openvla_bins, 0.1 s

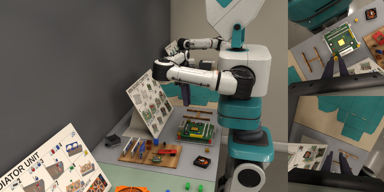R 246 -69 1711, 4 93 36, 100 0 -9, 26. L 233 37 1477, 15 94 31, -61 33 -72, 18. Base. Camera 722, -3 -93 -36

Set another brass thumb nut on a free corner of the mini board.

128 128 128 128 128 128 52 132 125 129 124 111 120 0 128 128 128
